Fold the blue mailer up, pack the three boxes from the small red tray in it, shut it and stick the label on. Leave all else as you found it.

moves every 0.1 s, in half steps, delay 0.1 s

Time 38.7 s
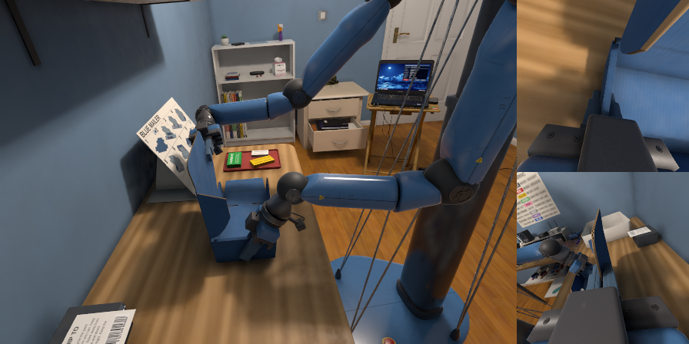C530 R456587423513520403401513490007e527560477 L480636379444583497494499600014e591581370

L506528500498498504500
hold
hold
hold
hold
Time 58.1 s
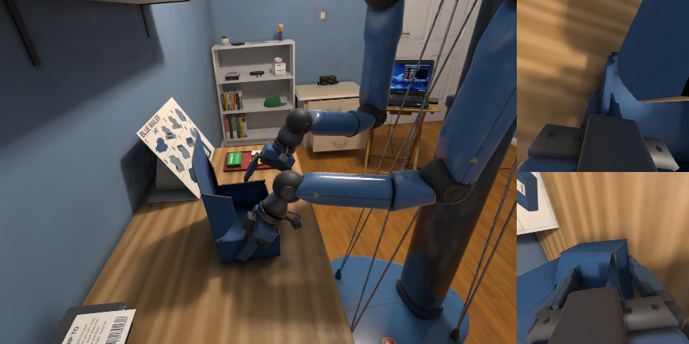C530 R491619432451587496587550506094e587582476 L478636378445583494490500600014e589581370

R493522484503498456500
R495518491504498458500
R497516497503498459500
R500522506503492465500
R505530514502480473500
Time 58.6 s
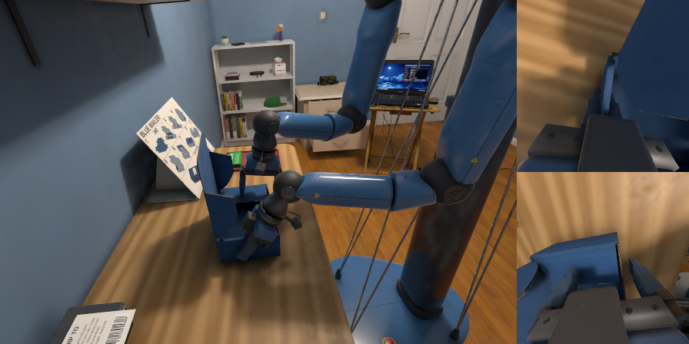C530 R490624427488599499599512509094e567579465 L478636378445583495490500600013e589581370

R517532527503450486500
R528528539502422496500
R524526543501406501500
R508524544503398509491
R486524535508396520500
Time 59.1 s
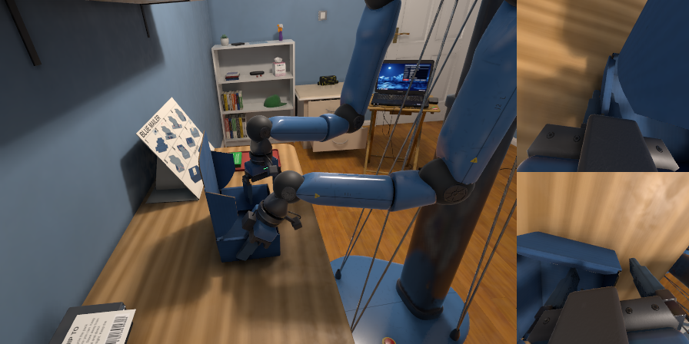C530 R494631436497600499574502567094e570580469 L478636379444583495491500600013e589581370

R465522524512398536476
R446514509515412549500
R432504498516432559460
R434500491514454558467
R445502488511474550460
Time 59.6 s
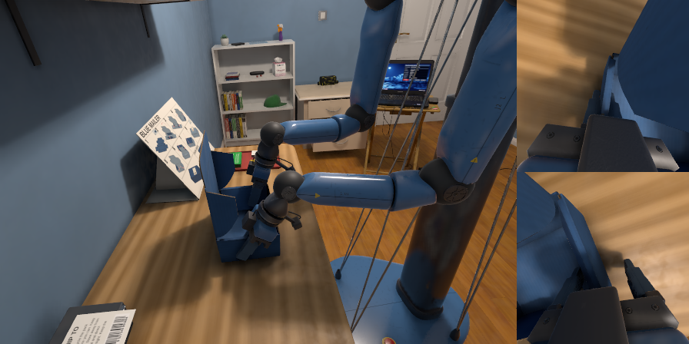C530 R483635439463593497504505600069e579582472 L478636379444583495491500600013e589581370

R468500492506488530460
R487498501502498511460
R494498508
R497498506
R496496501
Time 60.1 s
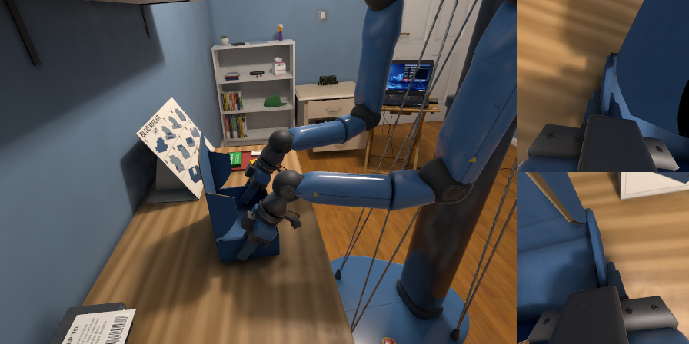C530 R477634437443582493490502599016e583582474 L477636379445583494489500599014e589581370

R496496501
R496496501
hold
hold
hold
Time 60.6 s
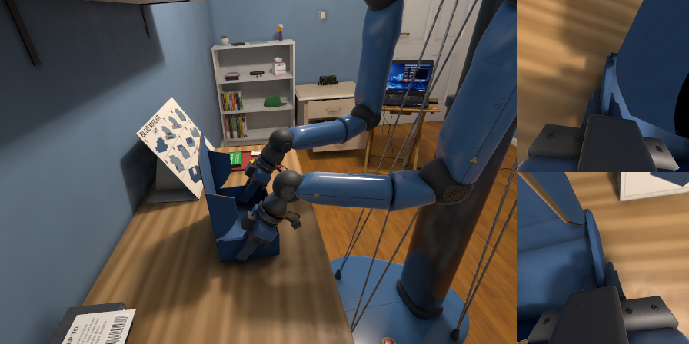C530 R477633437443582493489501599015e583582474 L477636379444583494489500599014e589581370

hold
R497504500501504499510
R497510500501504499509
R497512500
R496510501501506499493
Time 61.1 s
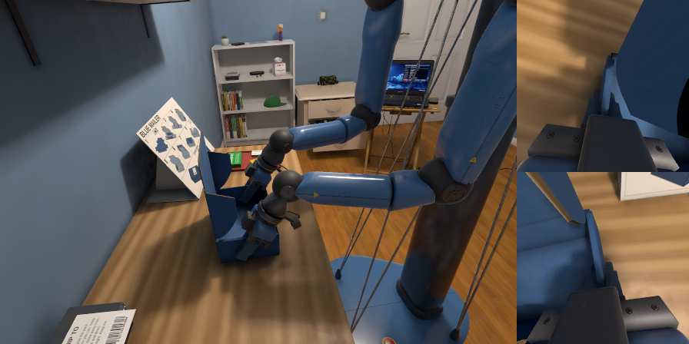C530 R477634438443582493489500599014e583582474 L477636378445583493489500599014e589581370

R496506498501506499491
R497500503500504500481
R497498503
R496494501
R497492500
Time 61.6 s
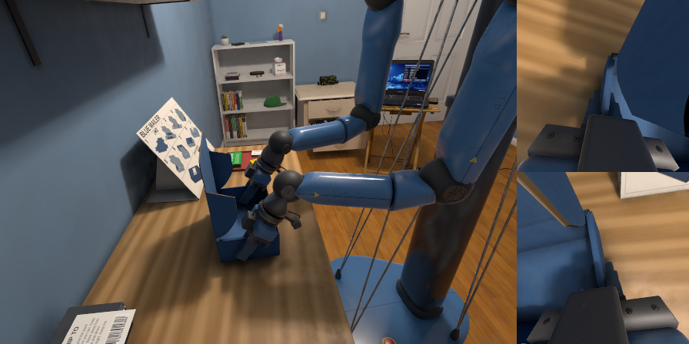C530 R476635437443582493489501599014e583582474 L478636379444583494489500599014e589581370

R497492500
hold
R497496500500504500500
hold
hold
R497506500500504500507
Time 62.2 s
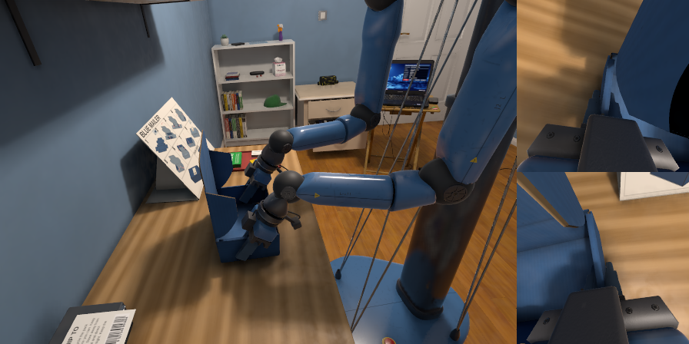C530 R477634438443582494489499599013e583582474 L478636379444583495490500599014e589581370

R497514500
R497516500
R499518501
R499522501
R500528503
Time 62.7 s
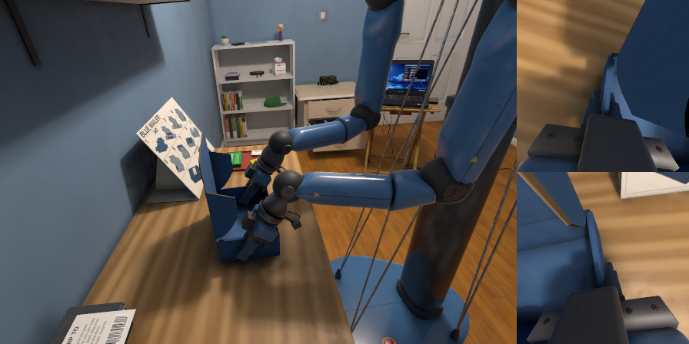C530 R476635437443582494489500599013e582582474 L478636378444583494489500599014e589581370

R503532503
R503534503
R503530503499504501507
hold
hold
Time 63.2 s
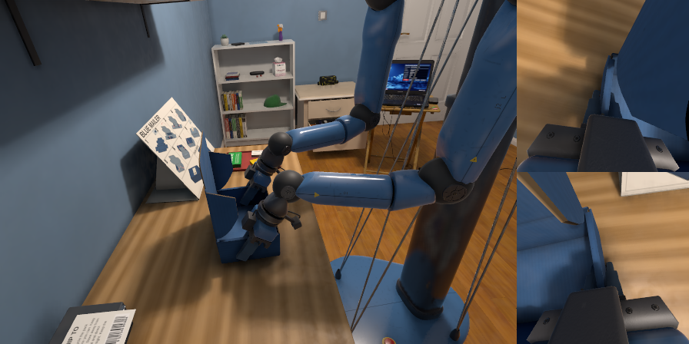C530 R477636437444583494489500599015e582582474 L478636378444583494489500599014e589581370

R501528504501504504500
hold
hold
L497502500500500500500
hold
hold
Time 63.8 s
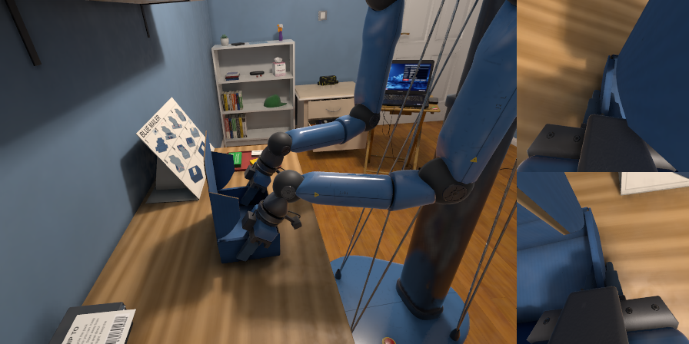C530 R477636437445583494489500599014e581582473 L478636378445583493489500599014e589581370

hold
R499512501500504506526 L499500501498504504510
R496500501 L499502501497506506506
R493498501 L500508500496506504500
R496494501 L503514497494506503500
R510472502 L503520497
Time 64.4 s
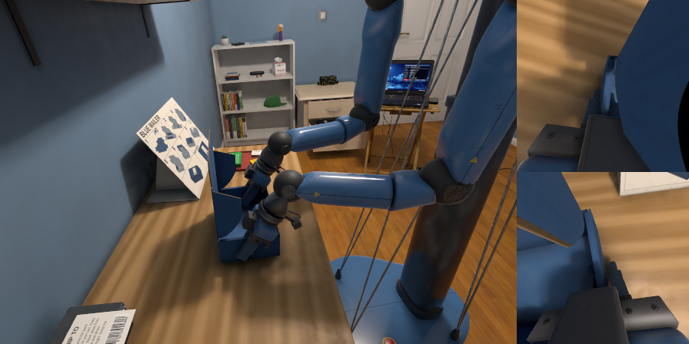C530 R476636438444583494490500599033e582582473 L478635378444583493489502599014e589581370

R524438502 L506524497
R538404506501496499500 L507530496
R540392520504488496503 L507534496
R515436560512470489500 L507534496
R485492599518452484514
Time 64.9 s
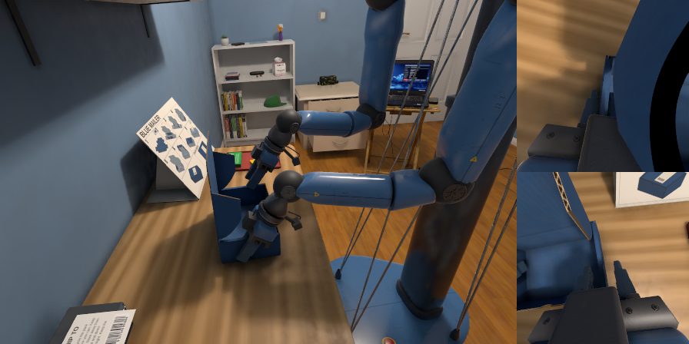C530 R484616440444583494486499599040e588582476 L478636378445583493491503600019e589581370

R469520614519440479500 L507532496498500504500
R466526613521436478500
R466524613523432478511 L504526496
R468522618525428477500 L503518497501500507500
R466522625526424475508 L500510497503500509481
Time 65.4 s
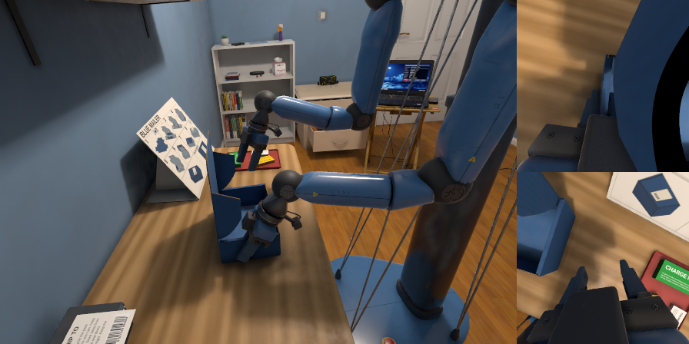C530 R478619470467593485435489575065e575581476 L478636379446584493492503600019e588581370

R463520630528424477500 L499502499504500510500
R463518633526428478500 L497498500
R462514632525436480500
R462510615519450485500
R472506584513468491500
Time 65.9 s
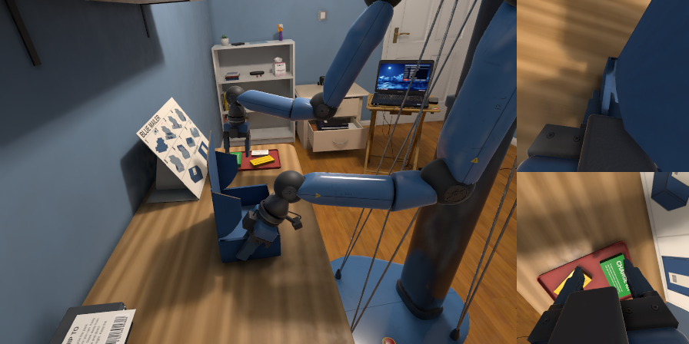C530 R468625505495600494401496514073e547573486 L478635379444582495491500600014e590581370

R483504552510484496500
hold
R497498503503498500500
hold
hold
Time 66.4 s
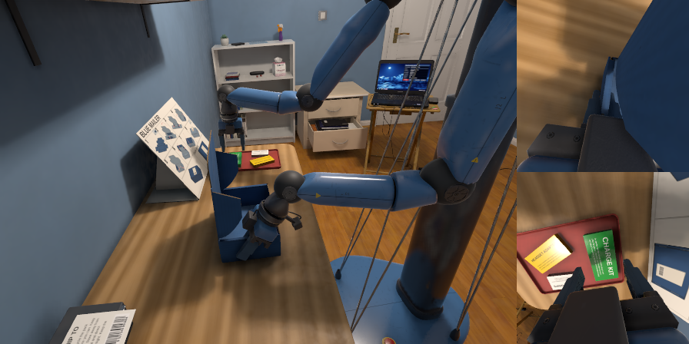C530 R464626518500600500400500498073e539567491 L478635379444582495491500600013e590581370

hold
hold
R499502499
hold
hold
hold
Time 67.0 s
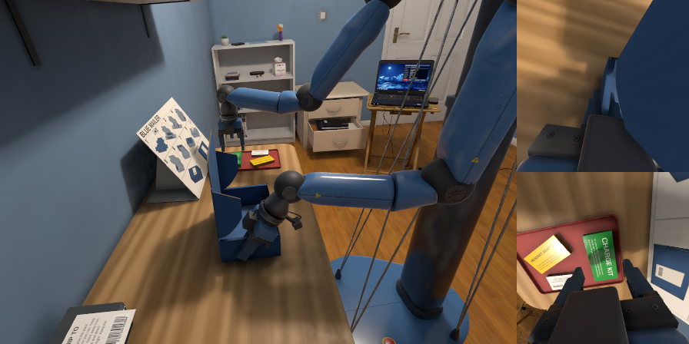C530 R463626517500600500400500498073e539567491 L478635379444582495491500600013e590581370

R500524497
R499548496500502500500
R499556496
R499546499
R500526500
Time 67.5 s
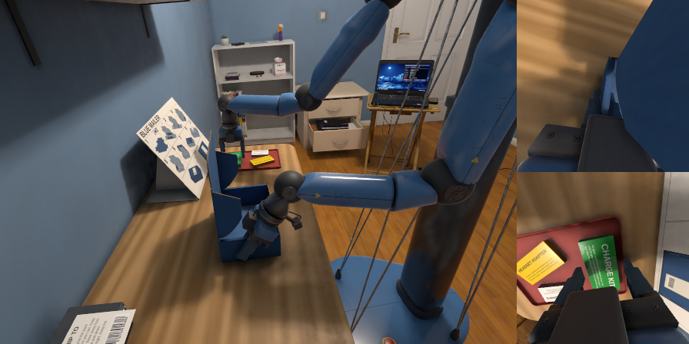C530 R463636517500600500400500499073e538567491 L478635379444582495491500600013e590581370

R500508500
hold
R500502500500500500478
hold
hold
hold
